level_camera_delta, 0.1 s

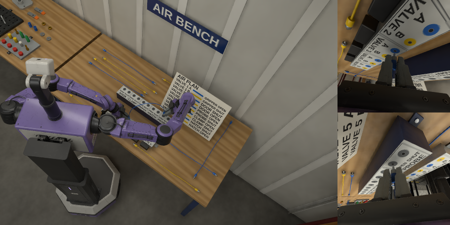R 147 1550 838, -59 80 -5, 8 0 -100, 13. L -105 1579 804, 59 81 -5, 9 0 100, 13. Base. Camera 1657, 9 87 48, 99 -11 0

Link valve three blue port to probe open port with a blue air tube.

R500508500500500500488 L499508500500500500487 B500500500
